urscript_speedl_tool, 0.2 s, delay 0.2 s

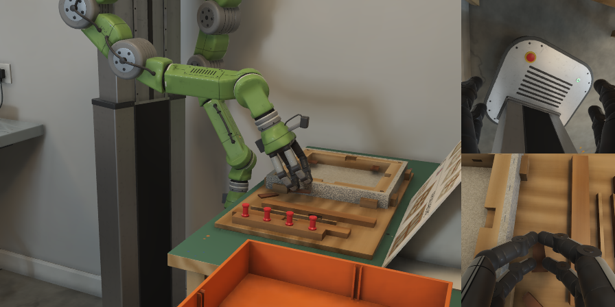R 176 424 1252, 50 85 -17, -33 0 -94, 0, tips 18 -6 146, 18 7 146, -18 12 147, -18 -10 147. L 26 737 1615, -7 98 -17, -27 -18 -95, 126, tips 18 74 147, 18 -74 147, -18 -74 147, -18 74 147. Base. Camera 1308, 1 28 96, 100 -2 0

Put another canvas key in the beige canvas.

speedl(in_tool([0.148, -0.142, 0.047, -0.06, 0.01, 0.10]), a=5) # right
rq_move(255) # right
set_thumb([0.000, 0.000, 0.000]) # right
set_index([0.000, 0.000, 0.000]) # right
set_middle([0.000, 0.000, 0.000]) # right
set_ring([0.000, 0.000, 0.000]) # right
speedl(in_tool([-0.002, 0.000, -0.001, 0.00, 0.00, 0.00]), a=5) # left
rq_move(0) # left
set_thumb([0.000, 0.000, 0.000]) # left
set_index([0.000, 0.000, 0.000]) # left
set_middle([0.000, 0.000, 0.000]) # left
set_ring([0.000, 0.000, 0.000]) # left
set_base([0.000, 0.000, 0.00])
